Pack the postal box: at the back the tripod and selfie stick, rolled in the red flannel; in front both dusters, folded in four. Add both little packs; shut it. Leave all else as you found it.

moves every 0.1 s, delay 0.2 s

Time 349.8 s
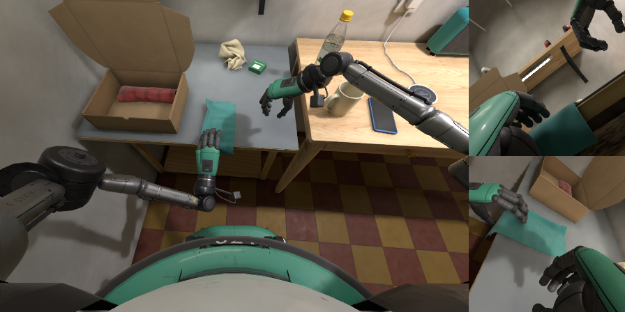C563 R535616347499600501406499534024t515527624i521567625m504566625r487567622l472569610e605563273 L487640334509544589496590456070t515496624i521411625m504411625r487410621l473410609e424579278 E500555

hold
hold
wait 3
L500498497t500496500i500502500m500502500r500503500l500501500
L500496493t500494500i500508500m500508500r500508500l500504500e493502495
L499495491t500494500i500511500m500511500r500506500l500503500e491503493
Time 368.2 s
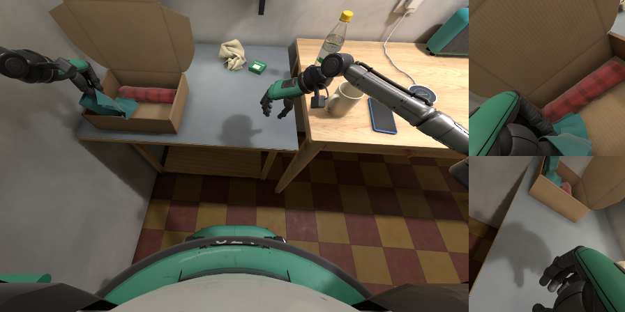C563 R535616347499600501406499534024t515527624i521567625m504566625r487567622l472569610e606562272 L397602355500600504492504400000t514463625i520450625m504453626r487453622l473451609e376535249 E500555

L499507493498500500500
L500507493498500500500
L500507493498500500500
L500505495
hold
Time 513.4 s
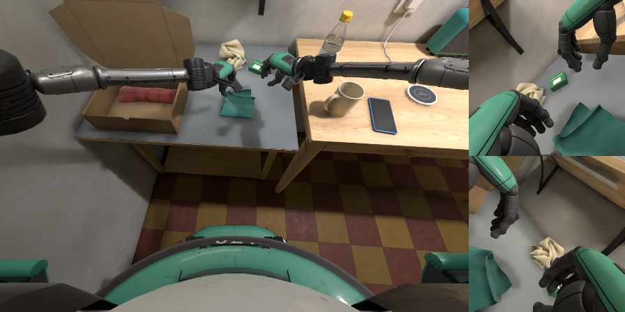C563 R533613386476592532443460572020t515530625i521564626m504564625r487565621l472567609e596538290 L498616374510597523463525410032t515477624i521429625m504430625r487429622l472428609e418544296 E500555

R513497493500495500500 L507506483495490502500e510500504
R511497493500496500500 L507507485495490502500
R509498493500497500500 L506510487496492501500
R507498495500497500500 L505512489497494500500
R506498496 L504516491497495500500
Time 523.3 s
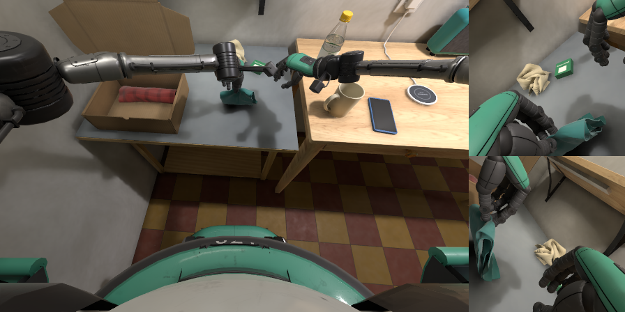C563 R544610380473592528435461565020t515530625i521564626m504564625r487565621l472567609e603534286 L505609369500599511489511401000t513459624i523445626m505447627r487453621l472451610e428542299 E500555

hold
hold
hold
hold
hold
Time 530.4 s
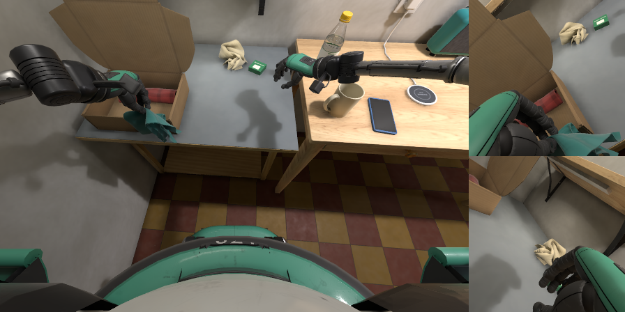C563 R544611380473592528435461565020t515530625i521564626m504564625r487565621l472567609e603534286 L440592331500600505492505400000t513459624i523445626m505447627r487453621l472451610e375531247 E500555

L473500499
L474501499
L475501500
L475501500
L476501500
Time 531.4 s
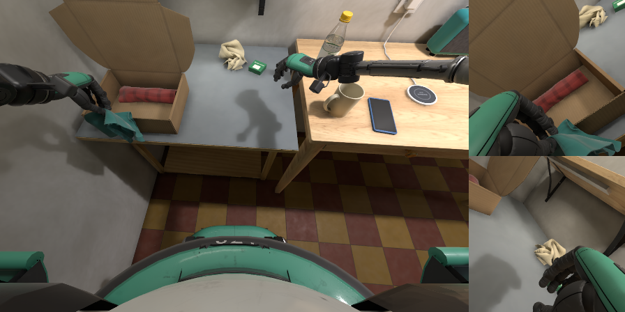C563 R544610380473592528435461565020t515530625i521564626m504564625r487565621l472567609e603534286 L413593331500600505492505400000t513459624i523445626m505447627r487453621l472451610e373530230 E500555

L479505505
L482505507
L484506508
L487506509
L491506508
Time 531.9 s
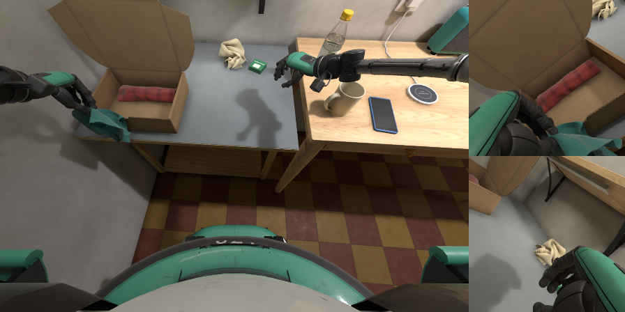C563 R544610380473592528435461565020t515530625i521564626m504564625r487565621l472567609e603533286 L402595334501600505492505400000t513459624i523445626m505447627r487453621l472451610e373530229 E500555

L495506509
L497507509
L498507509
L499507510
L499507510
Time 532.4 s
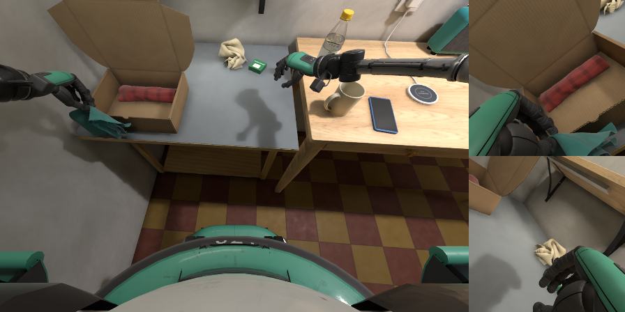C563 R544610380473592528435461565020t515530625i521564626m504564625r487565621l472567609e603533286 L398598339501600505492505400000t513459624i523445626m505447627r487453621l472451610e373530233 E500555

L499507510
L499508510
L500508510
L500507509
L500507508e501498510
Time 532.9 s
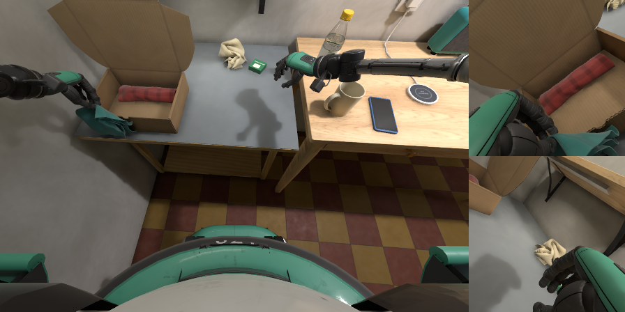C563 R544610380473592528435461565020t515530625i521564626m504564625r487565621l472567609e603533286 L397603344501600505492505400000t513459624i523445626m505447627r487453621l472451610e374531239 E500555

L501507508501500500500
L500506508
L500509507
L500508507
L501507507
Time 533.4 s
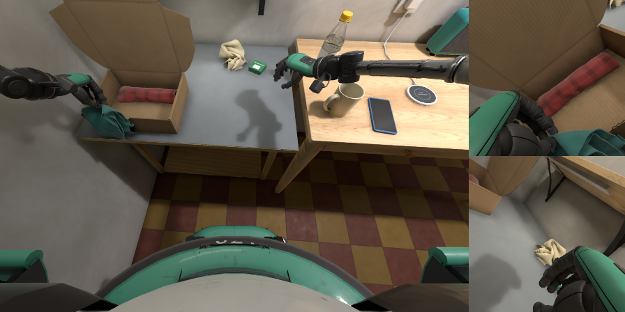C563 R544611380473592528435461565020t515530625i521564626m504564625r487565621l472567609e603534286 L397607349501600505492505400000t513459624i523445626m505447627r487453621l472451610e375532245 E500555

L501506506
L501504504
hold
hold
hold
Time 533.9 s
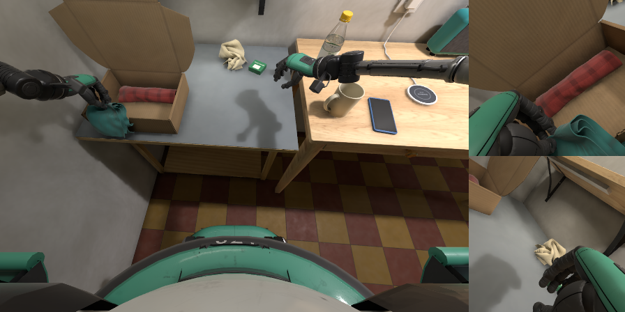C563 R544611380473592528435461565020t515530625i521564626m504564625r487565621l472567609e603534286 L397611352501600505492505400000t513459624i523445626m505447627r487453621l472451610e376533249 E500555

hold
hold
hold
hold
L500501500
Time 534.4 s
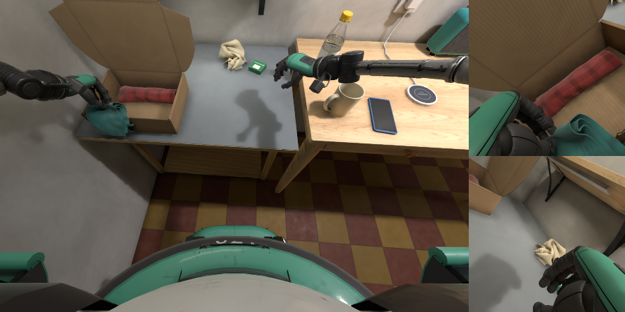C563 R544610380473592528435461565020t515530625i521564626m504564625r487565621l472567609e603534286 L397611352500600505492505400000t513459624i523445626m505447627r487453621l472451610e376533249 E500555

L500503501
L501504502
L501505503
L501505503
L500504502
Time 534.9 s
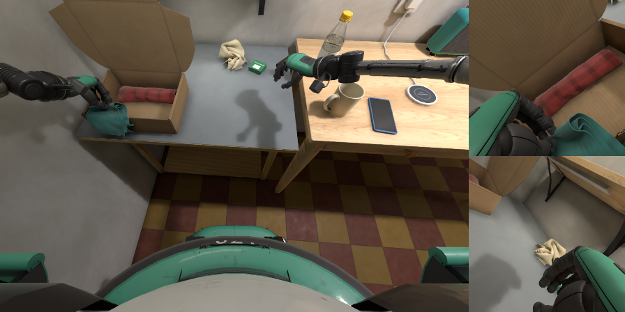C563 R544610380473592528435461565020t515530625i521564626m504564625r487565621l472567609e603534286 L398612353500600505492505400000t513459624i523445626m505447627r487453621l472451610e376533250 E500555

L500504502
L500505503
L501505503
L501505503
L501504503
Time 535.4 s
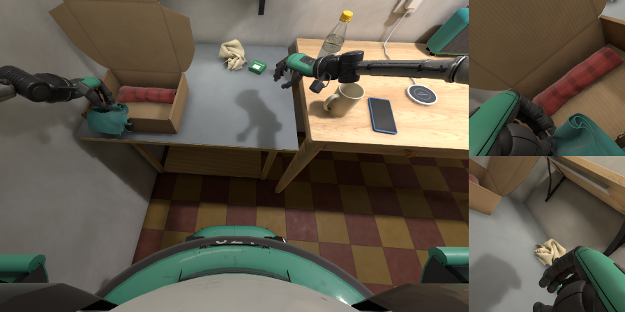C563 R544610380473592528435461565020t515530625i521564626m504564625r487565621l472567609e603534286 L398615354501600505493505400000t513459624i523445626m505446627r487453621l472451610e377534252 E500555

L500504503500499500500
L500504503
L501504503
L501505503
L500505503
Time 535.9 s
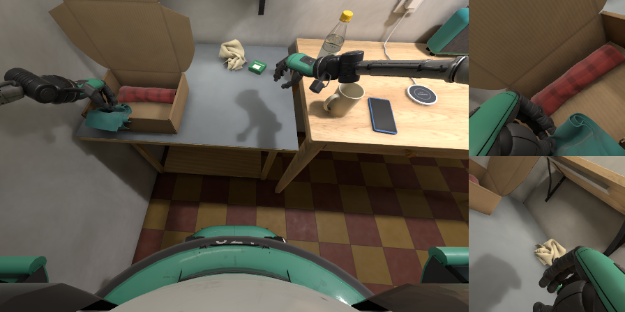C563 R544610380473592528435461565020t515530625i521564626m504564625r487565621l472567609e603534286 L398618356500600505493505400000t513459624i523445626m505446627r487453621l472451610e378535255 E500555

L500504503
L500504503
L500504503
L500504503
L501504504
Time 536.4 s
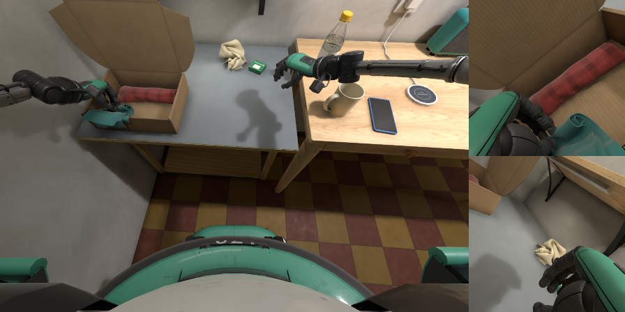C563 R544610380473592528435461565020t515530625i521564626m504564625r487565621l472567609e603534286 L398620358500600505493505400000t513459624i523445626m505446627r487453621l472451610e379536257 E500555

L501504504
L500504504
L500504503
L500503503
L500503504
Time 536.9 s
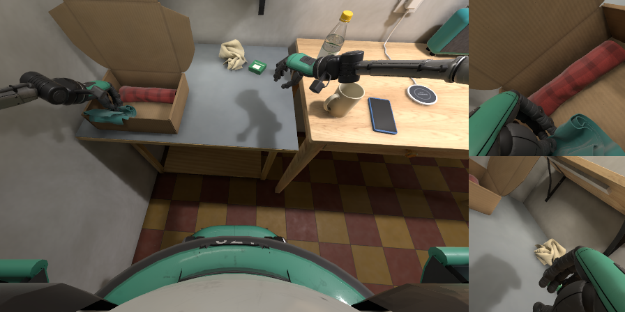C563 R544610380473592528435461565020t515530625i521564626m504564625r487565621l472567609e603534286 L398623360500600505493505400000t513459624i523445626m505446627r487453621l472451610e380537260 E500555

L500503505
L501503505
L500502505e503498507
L500502504
L500502504
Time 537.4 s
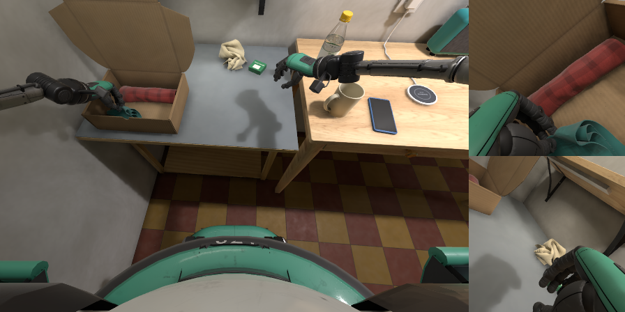C563 R544610380473592528435461565020t515530625i521564626m504564625r487565621l472567609e603534286 L399625362500600505493505400000t513459624i523445626m505446627r487453621l472451610e381538262 E500555

L500503505
L500502505
L500502505
L500502505
L501502505
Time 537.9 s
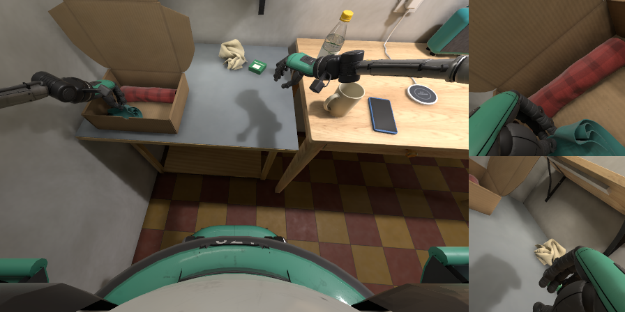C563 R544610380473592528435461565020t515530625i521564626m504564625r487565621l472567609e603534286 L399626365500600505493505400000t513459624i523445626m505446627r487453621l472451610e383538265 E500555

L500501505
L500501505
L500501505
L500501505501500500500
L500501505502500500500
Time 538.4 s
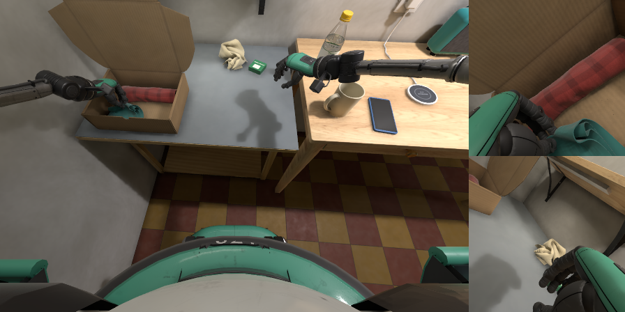C563 R544610380473592528435461565020t515530625i521564626m504564625r487565621l472567609e603534286 L399627367500600505493505400000t513459624i523445626m505446627r487453621l472451610e385539268 E500555

L500501506
L500501506501500500500
L501500506502500500500
L500500505
hold
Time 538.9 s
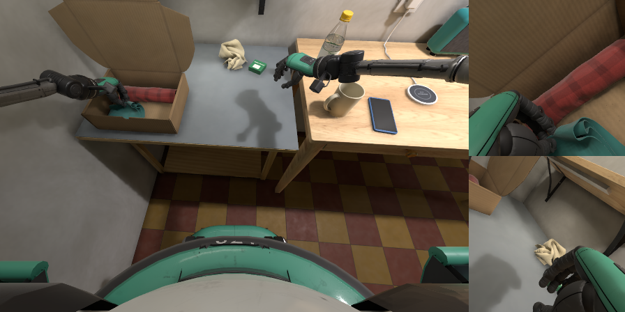C563 R544610380473592528435461565020t515530625i521564626m504564625r487565621l472567609e603534286 L399628370500600507493507400000t513459624i523445626m505446627r487453621l472451610e387540270 E500555

hold
L500499500
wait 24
L500499502
L501499504501500500500
L501499505502501500500
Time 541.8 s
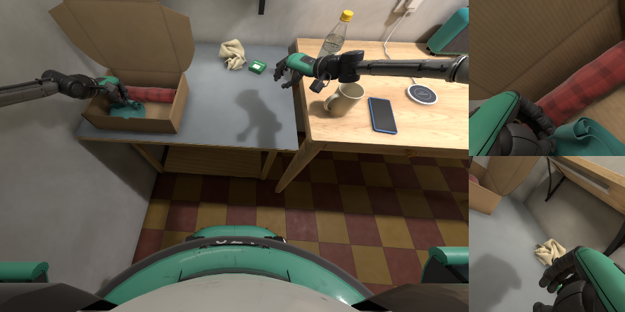C563 R544610380473592528435461565020t515530625i521564626m504564625r487565621l472567609e603534286 L399628372500600508493508401000t513459624i523445626m505446627r487453621l472451610e387540271 E500555

L500499505
hold
hold
hold
hold
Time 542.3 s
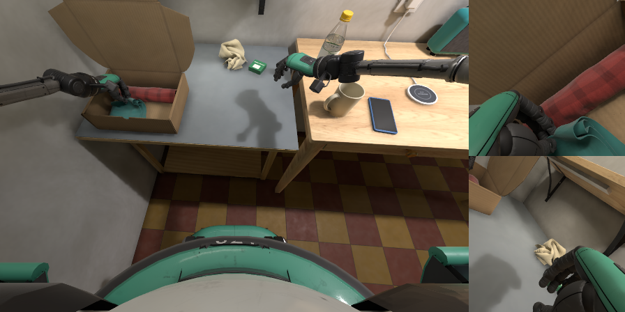C563 R544610380473592528435461565020t515530625i521564626m504564625r487565621l472567609e603534286 L399628374501599510492510401000t513459624i523445626m505446627r487453621l472451610e388541272 E500555

hold
Lt504481491i497510495m499506496r500496501l499496500
Lt502497498i498500499m499497498r500493500l499492500
L500499500t502509500i498493499m499491499r500483502l500487500
L500498500t503512501i500492500m500491499r500486501l500489500
L500497500t502513501i500492500m500492500r501492500
L500497499t500506501i500497501m500497500r500497499l501495500
Lt500501500r500499499
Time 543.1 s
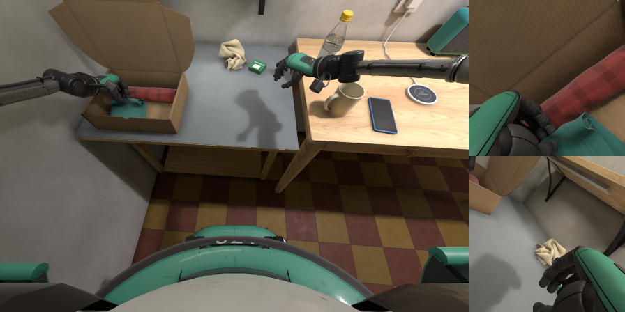C563 R544610380473592528435461565020t515530625i521564626m504564625r487565621l472567609e603534286 L399627374501599510492510401010t515465624i521440625m504439625r487439623l472439610e388541272 E500555

L500497501i500501500m500501500
L501496503t500499500
L501495505
L500494506
L500492506
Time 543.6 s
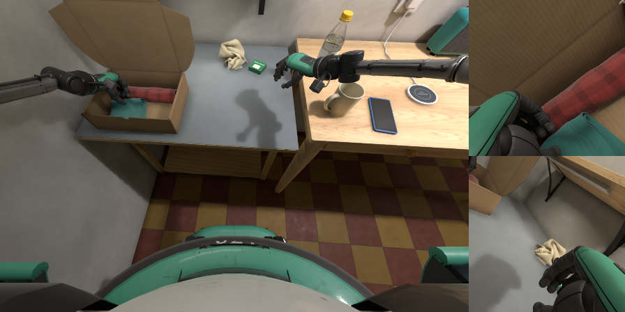C563 R544610380473592528435461565020t515530625i521564626m504564625r487565621l472567609e603534286 L399626375501599510492510401019t515470624i521437626m504436625r487436622l473434610e388540272 E500555

L500491504
L500489502501499500500
L500487500
L501484499500500500500
L502482498
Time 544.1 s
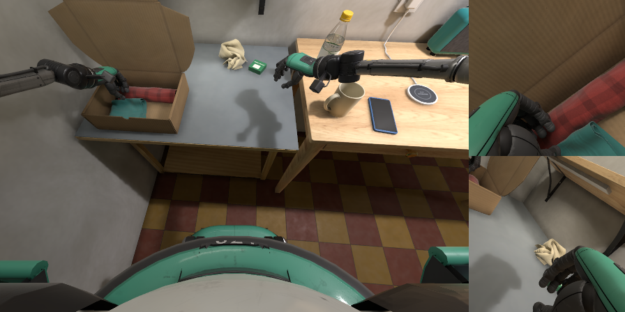C563 R544610380473592528435461565020t515530625i521564626m504564625r487565621l472567609e603534286 L399622377501599511493511401018t515470625i521437625m504437625r487436622l473434610e388539272 E500555

L502480498
L502481497e495491494
L504480497e496488496
L504481495e495491494
L505481494
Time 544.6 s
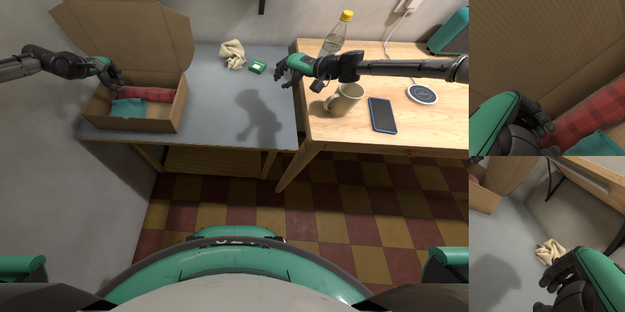C563 R544610380473592528435461565020t515530625i521564626m504564625r487565621l472567609e603534286 L400612376500599511493511401018t515470625i521437625m504437625r487436622l473434610e385536270 E500555

L506482491
L507480490
L508481488
L508481486
L508482486
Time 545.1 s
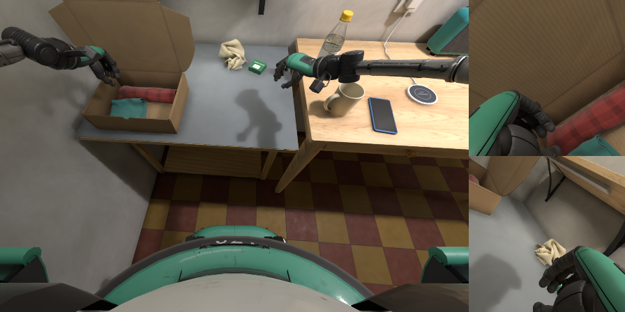C563 R544610380473592528435461565020t515530625i521564626m504564625r487565621l472567609e603534286 L403602373500599511493511401018t515470625i521437625m504437625r487436622l473434610e382532264 E500555

L505488491
hold
hold
hold
L501500500
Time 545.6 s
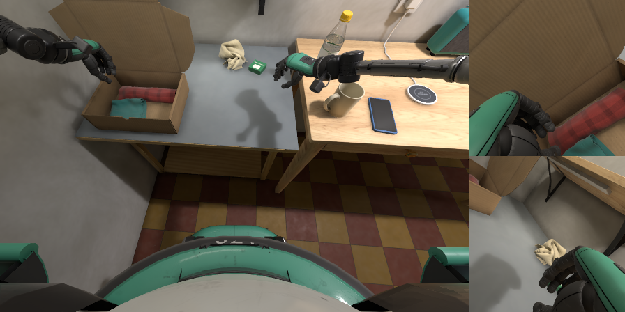C563 R544610380473592528435461565020t515530625i521564626m504564625r487565621l472567609e603534286 L406595367500599511493511401018t515470625i521437625m504437625r487436622l473434610e379530259 E500555

L503500500t500502500i500497500m500497500r500497500l500497500
L513499499501500500500t500508500i500492500m500492500r500492500l500492500
L525498497503500499500t500513500i500488500m500487500r500490500l500489500
L531498497504500499500i500490500m500490500r500490500l500490500
L532499497504500500500
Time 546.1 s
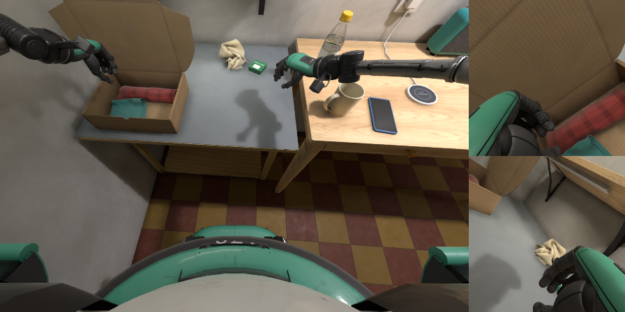C563 R544610380473592528435461565020t515530625i521564626m504564625r487565621l472567609e603534286 L408595367501599511493511401023t515472625i521434625m504434625r487433622l473431610e380530260 E500555

L532499498504500500500t500502500
L532500499503500500500e504499508
L532500499503500499500e505499510
L532499499504501499500
L531501498504501500500
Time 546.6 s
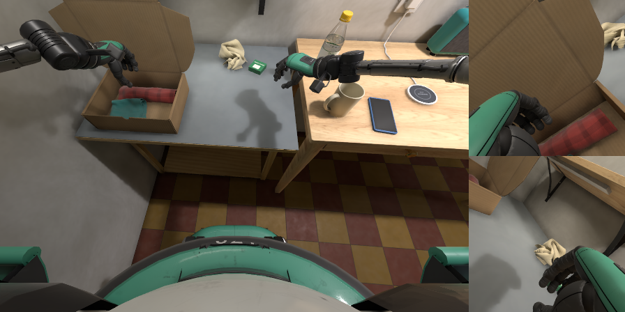C563 R544611380473592528435461565020t515530625i521564626m504564625r487565621l472567609e603534286 L425595366501598518493518402044t515483625i521424625m504424625r487423622l473422610e381531262 E500555

L531499500504500500500
L532500500505499500500
L533501500506499499500
L533502501506499499500e511506516
L533503502506500500500e513505518
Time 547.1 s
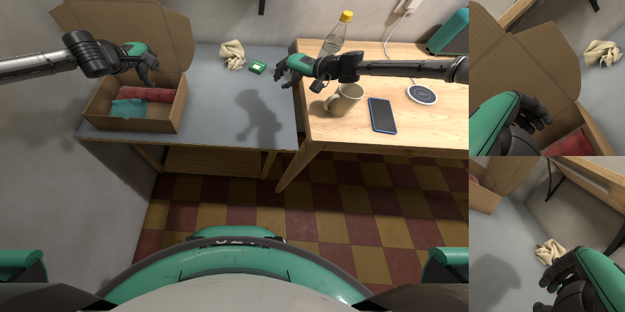C563 R544611380473592528435461565020t515530625i521564626m504564625r487565621l472567609e603534286 L442595366502597526493526404044t515483625i521424625m504424625r487423622l473422610e384533268 E500555

L533503503507499500500
L533504503507499500500
L533505504507499500500
L531506505506499500500
L529506506506499499500
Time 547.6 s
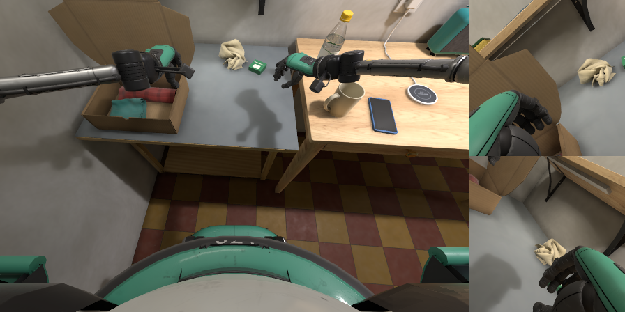C563 R544610380473592528435461565020t515530625i521564626m504564625r487565621l472567609e603534286 L460596368502593537495537407044t515483625i521424625m504424625r487423622l473422610e391538277 E500555

L527506506507499499500e519511515
L525507507507499500500e520510514
L523509510506499500500e522512514
L522511513506499500500e523513513
L521514515506499500500
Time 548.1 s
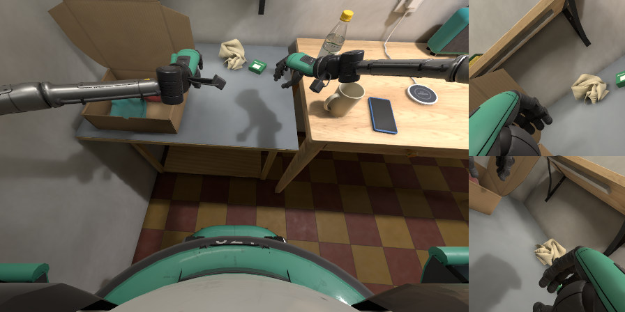C563 R544610380473592528435461565020t515530625i521564626m504564625r487565621l472567609e603534286 L475600372502588548497548412044t515483625i521424625m504424625r487423622l473422610e402544286 E500555

L520514518506499500500
L518516520506499500500
L517517522506499500500
L515517521506499500500
L509511513
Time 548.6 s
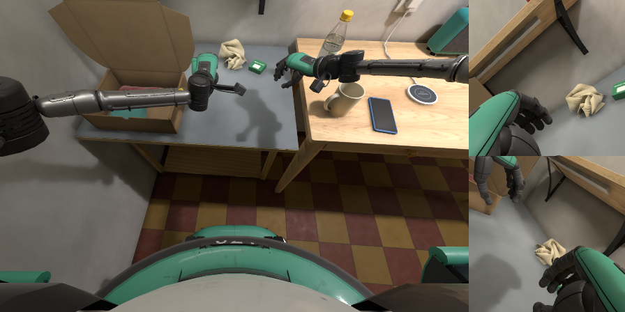C563 R544610380473592528435461565020t515530625i521564626m504564625r487565621l472567609e603534286 L486607381501582557499557418044t515483625i521424625m504424625r487423622l473421610e416552292 E500555

hold
hold
hold
L500500500
hold
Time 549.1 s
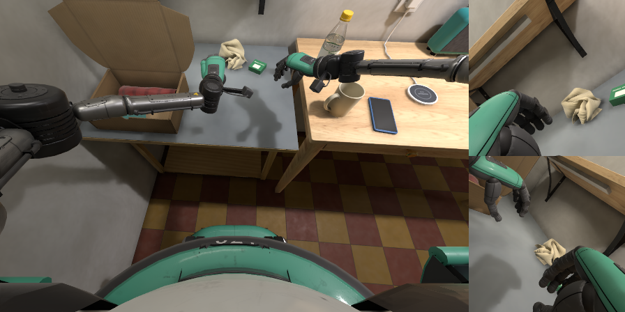C563 R544610380473592528435461565020t515530625i521564626m504564625r487565621l472567609e603534286 L490611387500579561500561421044t515483625i521424625m504424625r487423622l473422610e424556293 E500555

R500500499
R500500498 B502500500
R500499496 B504500500
R500500495 B506500500
R500500493 B507500500
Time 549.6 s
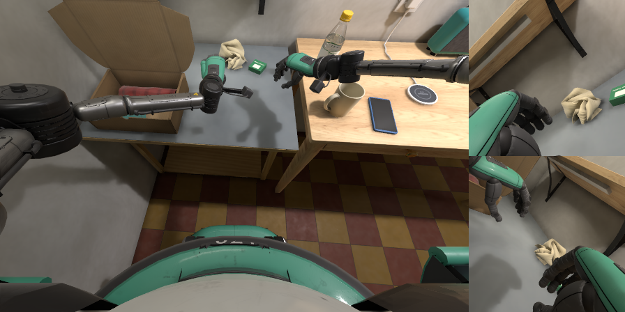C563 R544610380473592528435461565020t515530625i521564626m504564625r487565621l472567609e603534286 L491611387500579561500561421044t515483625i521424625m504424625r487423622l473422610e424557294 E500555

R500500491 B509500500
R500499489 B510500500
R500499488 B512500500
R500500487 B513500500
R500500486 B515500501
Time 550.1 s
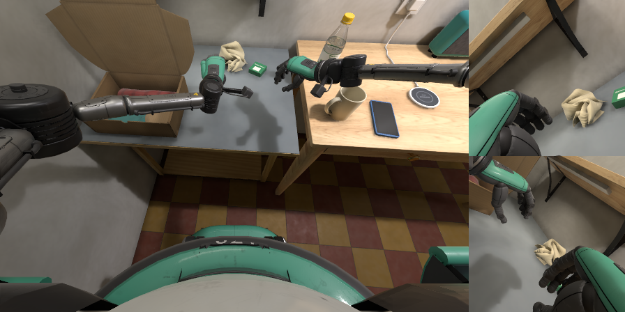C563 R544610375473592528435461565020t515530625i521564626m504564625r487565621l472567609e606533283 L491611387500579561500561421044t515483625i521424625m504424625r487423622l473422610e424557294 E500555

R499500485 B515500501
R500499485 B516500500
R500500484 B516500500
R500500483 B517500500
R500500483 B516500500
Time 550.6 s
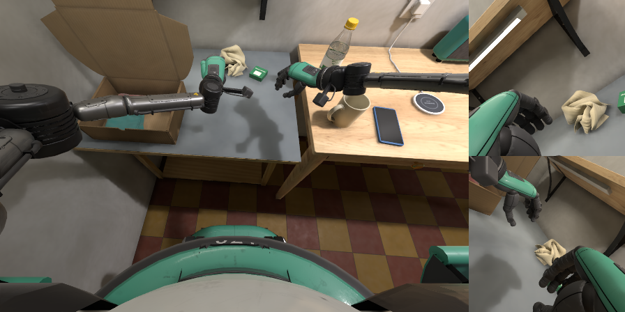C563 R544610367473592528435461565020t515530625i521564626m504564625r487565621l472567609e611533278 L491611387500579561500561421044t515483625i521424625m504424625r487423622l473422610e424557293 E500555

R500499484 B516500500
R500500485 B515500500
R500500486 B515500500
R500500486 B514500500
R500499488 B513500500
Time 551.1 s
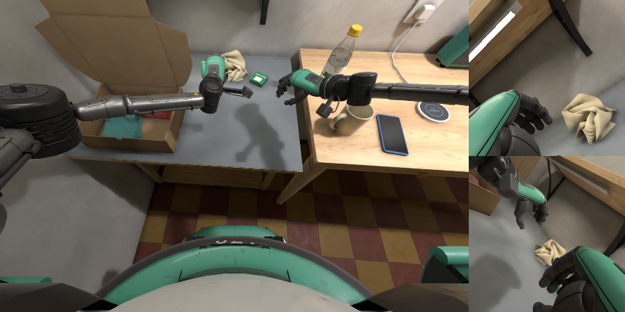C563 R544610359473592528435461565020t515530625i521564626m504564625r487565621l472567609e616533272 L490611387500579561500561421044t515483625i521424625m504424625r487423622l473422610e424557293 E500555

R500500489 B511500501
R499499490 B509500501
R500499492 B508500500
R500499494 B506500500
R500500496 B504500500
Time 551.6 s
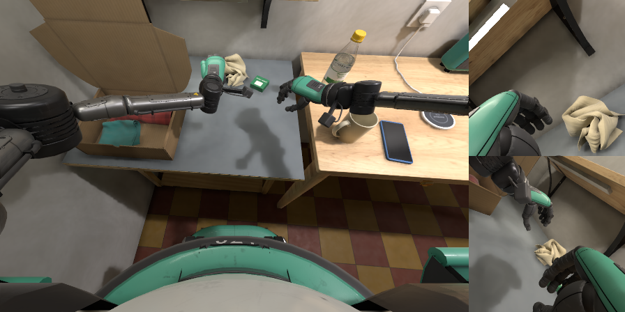C563 R543610353473592528435461565020t515530625i521564626m504564625r487565621l472567609e619533268 L490612387500579561500561421044t515483625i521424625m504424625r487423622l473422610e424556293 E500555

hold
hold
R500499499
hold
hold
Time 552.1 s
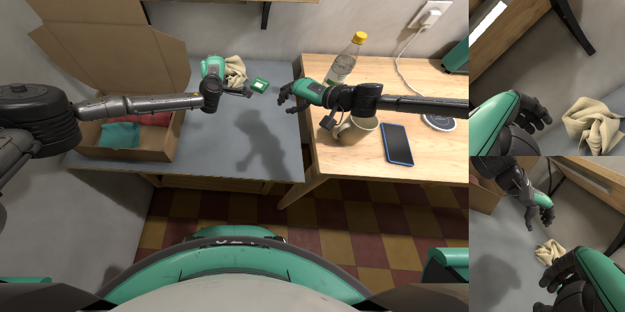C563 R544610351473592528435461565020t515530625i521564626m504564625r487565621l472567609e620534266 L490611387500579561500561421044t515483625i521424625m504424625r487423622l473422610e424556293 E500555

hold
L500505502
L499510503
L499513503
L499513504
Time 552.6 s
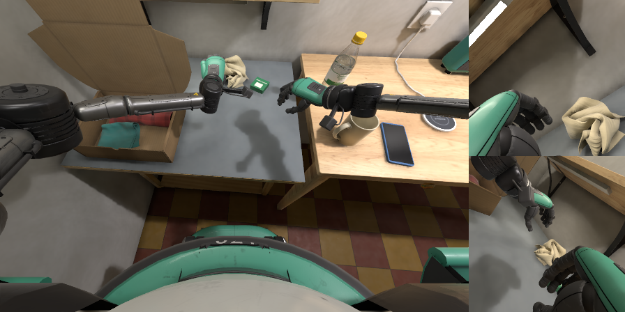C563 R544610351473592528435461565020t515530625i521564626m504564625r487565621l472567609e620534267 L490612387500579561500561421044t515483625i521424625m504424625r487423622l473422610e424557293 E500555

L499512504
L499512504
L499512504
L499512504
L500507502
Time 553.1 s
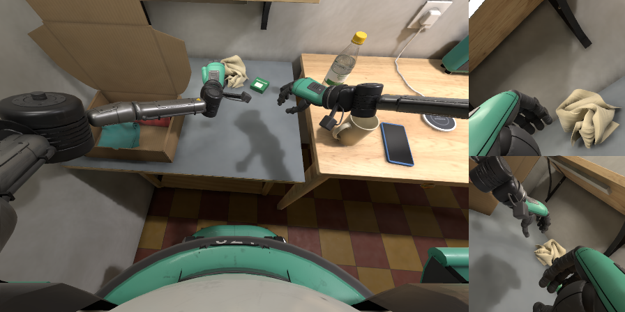C563 R544610351473592528435461565020t515530625i521564626m504564625r487565621l472567609e620534267 L490619390500579561500561421044t515483625i521424625m504424625r487423622l473422610e428560293 E500555

hold
hold
Lt500496500i500503500m500503500r500503500l500501500
L500500502499500500500t500494500i500505500m500505500r500505500l500506500
L501500505498500500500t500494500i500505500m500505500r500505500l500509500
L501499507498500500500t500495500i500505500m500505500r500505500l500503500
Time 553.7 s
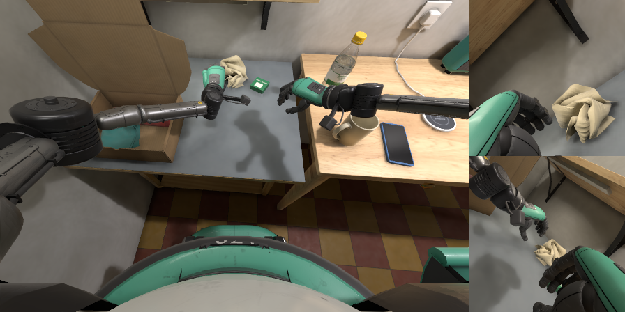C563 R544610351473592528435461565020t515530625i521564626m504564625r487565621l472567609e620534267 L490623391500579561500561421041t515481625i521425625m504425625r487424622l473422610e430562293 E500555

L502499506498500500500t500495500i500505500m500505500r500505500l500504500
L502499506497500500500t500493498i500504499m500502499
L501499506497500500500t500498500i500502500m500502500
L501500506497500500500t500492498i500504499m500502499r500501500e505495504
L501500505497500500500t500503501i500499501m500499501e506495504
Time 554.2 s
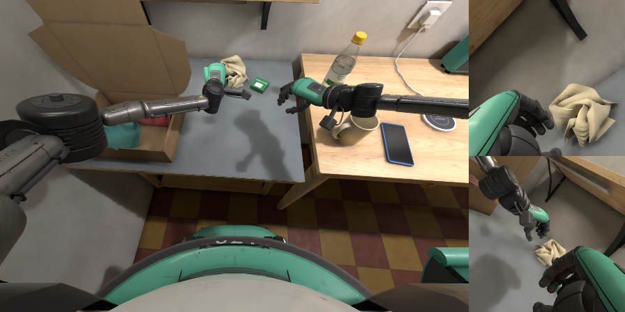C563 R544610351473592528435461565020t515530625i521564626m504564625r487565621l472567609e620534267 L491623394500582557500557418024t515472624i521433625m504432625r487432622l473430610e433561294 E500555

L501500505497500500500t500498500i500501500m500501500
L501500506497500500500t500504501i500499501
L501501505497500500500m500501500
L502500505497500500500
L501500506497500500500
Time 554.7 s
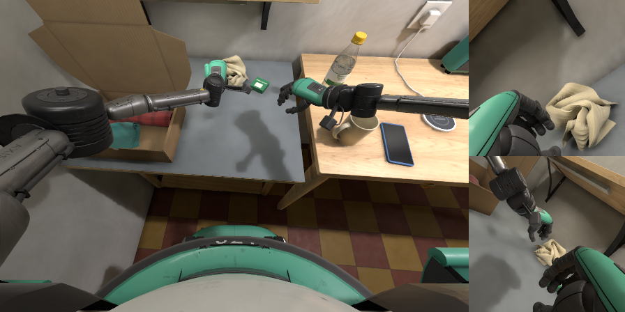C563 R544610351473592528435461565020t515530625i521564626m504564625r487565621l472567609e620534267 L491623397500585553500553415023t515471624i521434626m504433625r487433622l473431610e436560295 E500555

L501501506
L501501505499500500500
L501502504498500500500
L502502505498500500500
L502502505498500500500
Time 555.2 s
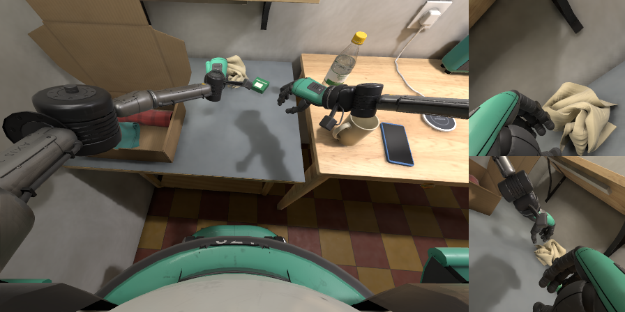C563 R544610351473592528435461565020t515530625i521564626m504564625r487565621l472567609e620534267 L492624400500587549499549413025t515473624i521433626m504433625r487433622l473431610e440559296 E500555

L501502505
L501502505499500500500
L500503504498500500500
L501503504498500500500
L501503504498500500500
